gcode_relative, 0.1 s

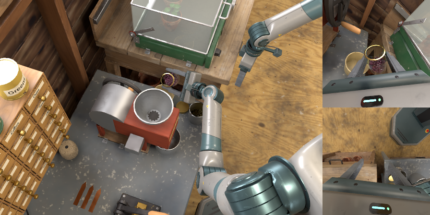R 569 -153 217, 0 0 -100, -58 82 0, 95. L 727 125 142, 82 36 -45, 58 -51 64, 70. Camera 31 501 1386, 41 -21 -89, -43 -90 1

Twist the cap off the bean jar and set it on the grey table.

T1 G91 G1 X0.3 Y0.6 Z-0.1
T2 G91 G1 X3.3 Y0.3 Z0.1 A-3.2 B-2.0 C2.6 S59.7
